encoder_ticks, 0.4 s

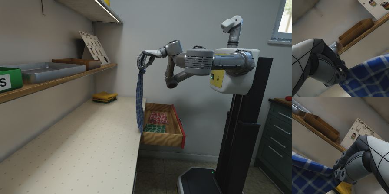R joints 47 27 -26 132 6 -107 45, 640 -158 1226, 47 0 -88, 88 -1 47, 0, tips 17 40 134, 25 54 136, 6 53 135, -11 51 132. L joints 73 59 -66 135 24 -88 89, 644 125 1226, 47 -2 -88, -88 4 -47, 0, tips 17 -43 134, 26 -56 135, 6 -55 135, -11 -51 132. Torso joints 800. Base. Camera 576 1136 1313, 3 -96 -26, -100 -4 7
2578,2350,1753,3550,2111,830,2560,0,17,40,134,25,54,136,6,53,135,-11,51,132,2877,2718,1298,3584,2323,1045,3056,0,17,-43,134,26,-56,135,6,-55,135,-11,-51,132,800,0,0,2048

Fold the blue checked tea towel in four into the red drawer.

2577,2350,1753,3546,2112,834,2560,0,18,52,130,23,46,133,6,50,134,-11,51,132,2877,2717,1297,3579,2323,1048,3055,0,18,-52,131,24,-49,133,6,-52,134,-11,-52,132,800,4,0,2048
